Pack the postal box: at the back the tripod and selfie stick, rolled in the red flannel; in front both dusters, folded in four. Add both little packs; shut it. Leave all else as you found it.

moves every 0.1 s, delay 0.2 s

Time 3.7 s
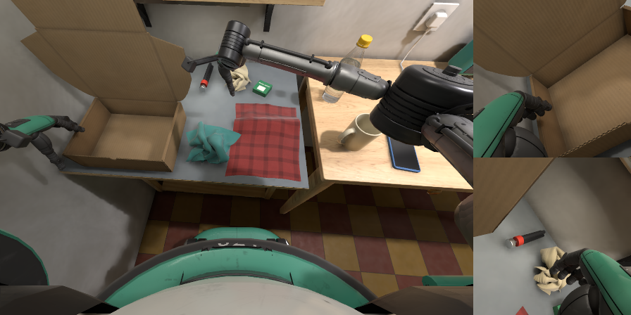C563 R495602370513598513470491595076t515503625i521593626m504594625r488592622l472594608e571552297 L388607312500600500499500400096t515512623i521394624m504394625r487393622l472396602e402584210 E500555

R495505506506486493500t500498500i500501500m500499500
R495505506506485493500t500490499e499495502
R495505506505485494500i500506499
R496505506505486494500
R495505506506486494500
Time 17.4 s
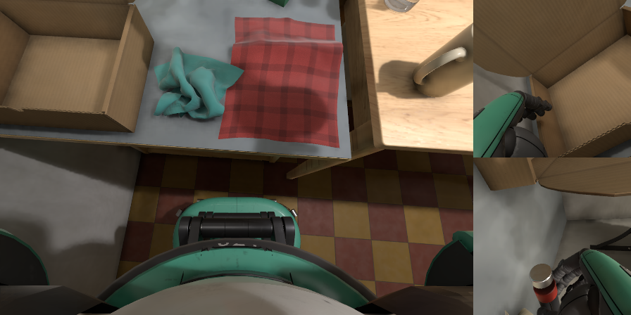C577 R483559366514574566402500521024t516527624i521566625m504566626r488558622l473561609e575521294 L388557290500600499499499400096t515512623i521394624m504394625r487393622l472396602e389566206 E500555

hold
hold
R500500500 L500500500
Re498496499 Le502497497
R500501500499500500500e497493497 Le503495495
Re497491496 L500500499e505492493
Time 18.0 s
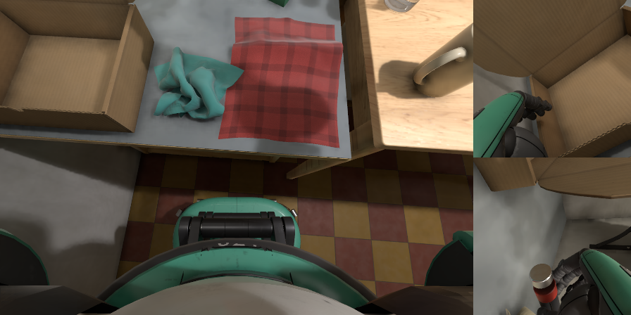C577 R483560366514574565402500521024t516527624i521566625m504566626r488558622l473561609e576521293 L388558290500600499499499400096t515512623i521394624m504394625r487393622l472396602e389566206 E500555

Re497491495 Le506491491
Re496489494 Le507488490
R500501499e495488493 Le507486489
Re494487493 L500501500e508485488
Re494487492 Le508484488
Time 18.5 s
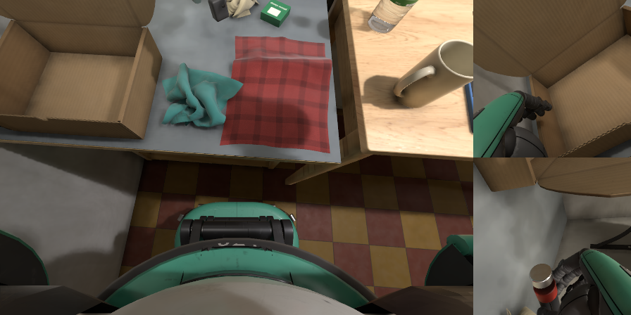C574 R483569370514575565402500521024t516527624i521566625m504566626r488558622l473561609e575526295 L388567294500600499499499400096t515512623i521394624m504394625r487393622l472396602e392571206 E500555

Re493486492 Le508483488
R500501499e492486492 Le508482489
Re492486491 Le508482489
Re491486491 L500500499e508482490
Re491486491 Le507482491
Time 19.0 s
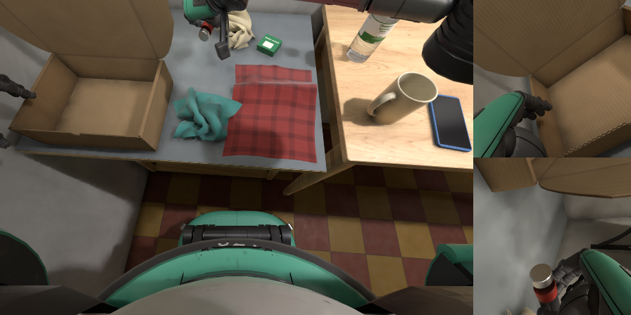C570 R484584377514575565402500521024t516527624i521566625m504566626r488558622l473561609e571533298 L388582301500600499499499400096t515512623i521394624m504394625r487393622l472396602e396577207 E500555

Re491487492 Le506482491
Re491488492 Le506483492
R500499499e490488492 Le506483494
Re490488492 Le506483494
Re491489493 L500499499e505485495
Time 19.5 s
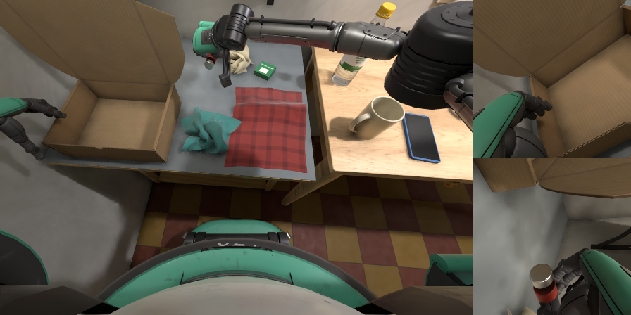C566 R484599383514575565402500521024t516527624i521566625m504566626r488558622l473561609e566540300 L388597307500600499499499400096t515512623i521394624m504394625r487393622l472396602e399581208 E500555

Re492492494 Le504489496
R500499500e494494496 L500499500e503491498
Rt500521493m501490496e496495497 Le502493498
R500498500501500500500
L500498500
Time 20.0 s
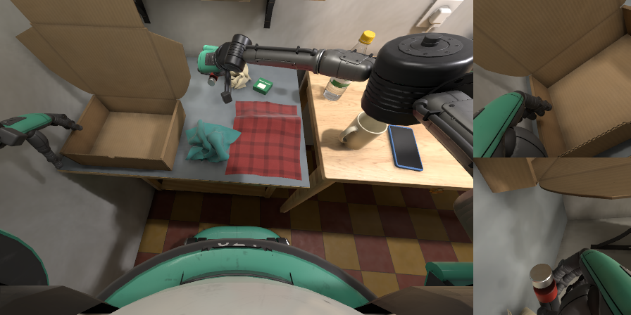C563 R484608387514575565402500521024t516527624i521566625m504566626r488558622l473561609e562545300 L388606311500600499499499400096t515512623i521394624m504394625r487393622l472396602e402584210 E500555

hold
hold
hold
R501498498500501500500
R508497489499507500500
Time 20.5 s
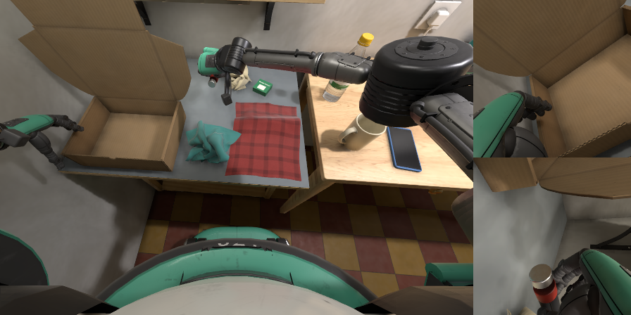C563 R483609387514575565402500521024t515526624i521565625m505566626r488558622l473561609e561545300 L388607312500600499499499400096t515512623i521394624m504394625r487393622l472396602e402584210 E500555

R515496481499514500500
R519495478500517500500
R518495478500517500500
R518496478499517500500e513503495
R517497478499517500500e510502496
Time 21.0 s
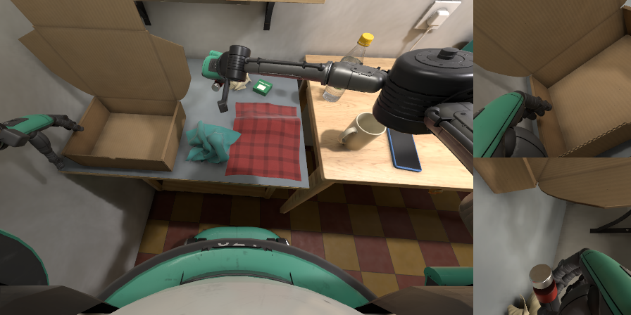C563 R490607379526575560408500540024t515526624i521565625m505566626r488558622l473561609e569547299 L388606312500600499499499400096t515512623i521394624m504394625r487393622l472396602e402584210 E500555

R517498479499517500500e508503497
R517500479499517500500e506505497
R517499480499517500500e504504498 L500499500
R516499480499517500500
R515500481498517499500
